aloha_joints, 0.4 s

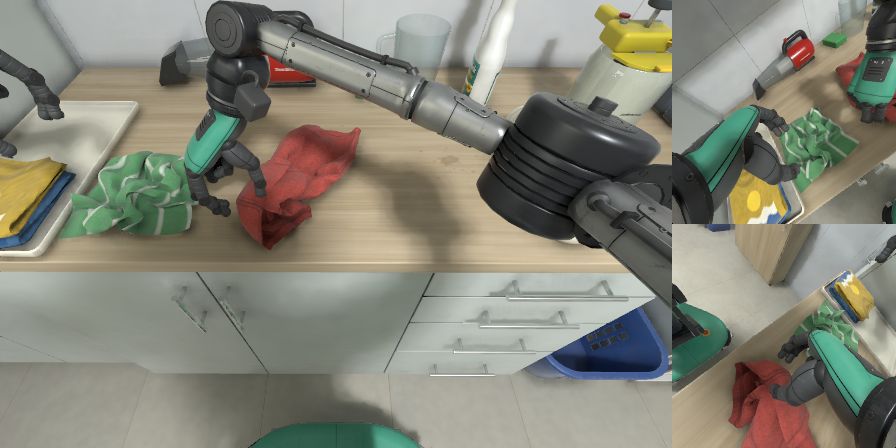R joints 84 -2 -75 64 92 -84 -43, 453 143 934, -1 -24 -97, -32 92 -22, 42, tips 14 18 124, 24 75 126, 6 76 125, -10 41 66, -22 39 60. L joints 41 104 -28 115 108 -52 9, 453 369 1059, 0 -18 -98, -98 18 -3, 54, tips 15 -12 124, 24 -82 125, 7 -81 125, -10 -40 66, -22 -39 59. Torso joints 248. Base. Head 0 46. Camera 131 0 1293, 60 0 -80, 0 -100 0
[0.719, 1.823, -0.490, 2.005, 1.886, -0.905, 0.158, 0.56, 0.015, -0.012, 0.124, 0.024, -0.082, 0.125, 0.007, -0.081, 0.125, -0.010, -0.040, 0.066, -0.022, -0.039, 0.059, 1.469, -0.039, -1.312, 1.114, 1.604, -1.460, -0.759, 0.44, 0.014, 0.018, 0.124, 0.024, 0.075, 0.126, 0.006, 0.076, 0.125, -0.010, 0.041, 0.066, -0.022, 0.039, 0.060, 0.248, 0.000, 0.000, 0.000, 0.001, 0.801]

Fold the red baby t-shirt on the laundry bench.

[0.717, 1.822, -0.491, 2.006, 1.883, -0.903, 0.159, 0.56, 0.015, -0.012, 0.124, 0.024, -0.082, 0.125, 0.007, -0.082, 0.125, -0.010, -0.040, 0.066, -0.021, -0.039, 0.059, 1.505, 0.059, -1.254, 1.239, 1.632, -1.421, -0.527, 0.57, 0.015, 0.012, 0.124, 0.024, 0.082, 0.126, 0.006, 0.082, 0.125, -0.010, 0.041, 0.065, -0.021, 0.039, 0.060, 0.250, 0.000, 0.000, 0.000, 0.002, 0.801]
